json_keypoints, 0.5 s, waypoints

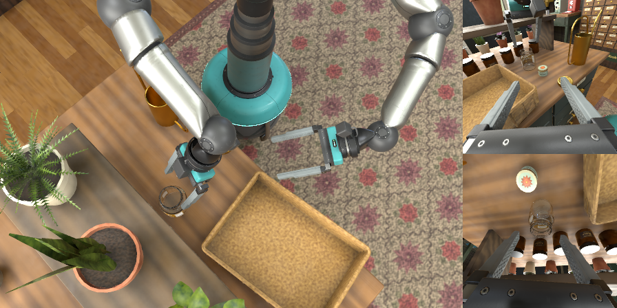R 548 -187 139, 22 -41 -89, 89 46 1, 80. L 474 47 125, 12 -94 -31, -99 -12 -1, 80. Camera 735 -73 985, -30 1 -95, 0 100 1
{"right": {"points": [522.2, -137.9, 245.7, 503.9, -209.3, 138.7, 592.6, -163.9, 139.7]}, "left": {"points": [459.3, 160.0, 162.1, 423.9, 40.6, 124.6, 523.2, 52.7, 125.8]}}

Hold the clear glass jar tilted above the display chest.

{"right": {"points": [535.5, -158.6, 205.1, 517.3, -230.1, 98.1, 605.9, -184.6, 99.0]}, "left": {"points": [459.3, 160.0, 162.0, 424.0, 40.7, 124.5, 523.2, 52.8, 125.7]}}
